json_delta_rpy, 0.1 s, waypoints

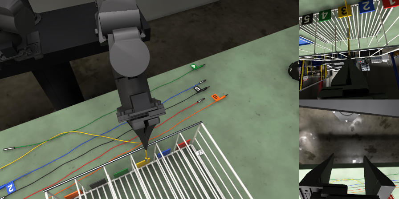R 268 1 108, 4 6 -100, 1 100 6, 75. L 664 217 156, 78 -4 -62, 5 100 0, 0. Camera 836 151 607, -50 22 -84, 37 93 2

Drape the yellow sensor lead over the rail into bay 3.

{"right": {"position": {"x": -0.1, "y": 0.0, "z": 0.0}}, "left": {"position": {"x": 0.0, "y": -0.1, "z": 0.0}, "rotation": {"roll": -0.2, "pitch": 0.9, "yaw": 0.3}}}
